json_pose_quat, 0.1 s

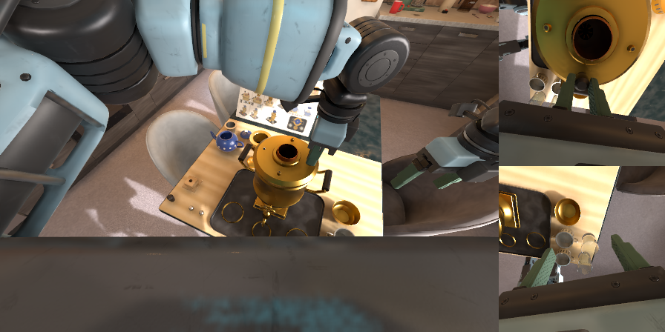R 331 -383 1053, 0 -1 -100, 0 -100 1, 88. L 390 -150 1076, 1 0 -100, 91 -40 0, 22. Base. Head 0 54. Camera 144 0 1378, 58 0 -81, 0 -100 0
{"right": {"position": [0.331, -0.383, 1.053], "rotation": [0.003, 1.000, -0.001, -0.001], "gripper": 0.088}, "left": {"position": [0.390, -0.150, 1.076], "rotation": [0.000, 0.838, 0.546, 0.004], "gripper": 0.022}, "base": [0.000, 0.000, 0.000], "head": [-0.001, 0.950]}

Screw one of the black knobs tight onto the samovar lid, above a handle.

{"left": {"position": [0.390, -0.150, 1.074], "rotation": [0.000, 0.867, 0.499, 0.004], "gripper": 0.019}}
